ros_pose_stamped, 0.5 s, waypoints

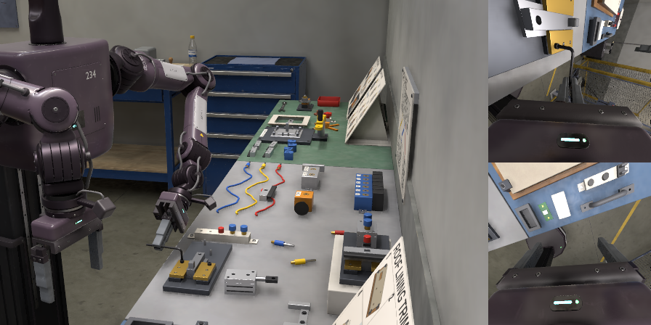R 383 -342 211, 0 0 -100, 0 -100 0, 110. L 277 63 72, 9 -85 -51, 5 -51 86, 4. Base. Camera 1018 -997 694, -41 86 -31, 90 43 -1
right_pose: {position: {x: 0.3835, y: -0.3421, z: 0.2108}, orientation: {x: -1.000, y: 0.000, z: 0.001, w: 0.001}}
right_gripper: {position: 0.1100}
left_pose: {position: {x: 0.2771, y: 0.0633, z: 0.0717}, orientation: {x: 0.869, y: 0.046, z: 0.028, w: 0.492}}
left_gripper: {position: 0.0040}
base: {forward: 0.0000, left: 0.0000, turn_left: 0.000}

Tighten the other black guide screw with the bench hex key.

right_pose: {position: {x: 0.3840, y: -0.3421, z: 0.2109}, orientation: {x: -1.000, y: 0.000, z: 0.001, w: 0.000}}
left_pose: {position: {x: 0.2816, y: 0.0885, z: 0.0707}, orientation: {x: 0.865, y: -0.121, z: -0.068, w: 0.483}}
left_gripper: {position: 0.0000}
base: {forward: 0.0000, left: 0.0001, turn_left: 0.001}
